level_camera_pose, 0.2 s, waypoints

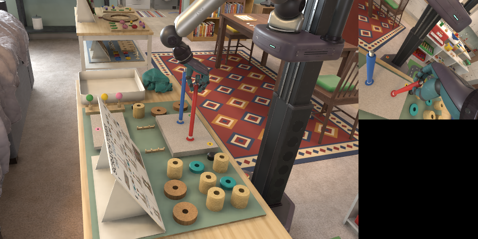R 102 492 1073, 1 100 0, 97 -1 25, 11, tips 15 34 124, 23 59 125, 6 59 125, -10 41 57, -22 42 52. Base. Camera 773, 4 51 86, 100 -8 0
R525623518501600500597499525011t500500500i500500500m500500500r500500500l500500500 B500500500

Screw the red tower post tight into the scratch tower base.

R526623518501600500600499492000t501509497i499498499m500497498
